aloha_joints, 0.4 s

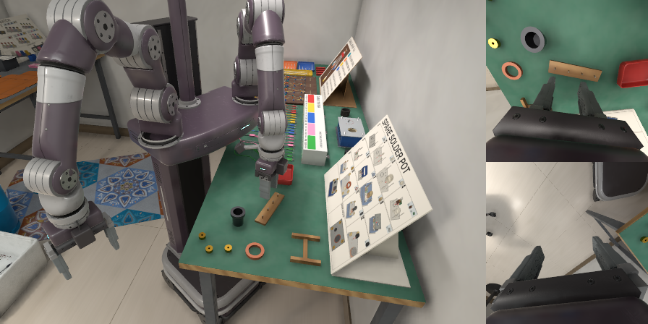R joints 60 13 38 96 0 33 -60, 239 -500 939, 0 0 -100, 0 100 0, 94. L joints -37 20 35 99 -2 26 55, 343 -26 904, 0 1 -100, -28 96 1, 45. Torso joints 722. Base. Camera 756 -555 1482, -57 58 -58, 71 70 0
[-0.654, 0.355, 0.612, 1.721, -0.026, 0.459, 0.965, 0.48, 1.048, 0.227, 0.669, 1.671, -0.003, 0.575, -1.046, 1.00, 0.722, 0.000, 0.000, 0.000]

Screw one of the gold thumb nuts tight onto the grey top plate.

[-0.823, 0.571, 0.494, 1.446, -0.003, 0.630, 1.333, 0.48, 1.049, 0.227, 0.669, 1.671, -0.001, 0.576, -1.048, 1.00, 0.722, 0.000, 0.000, 0.001]
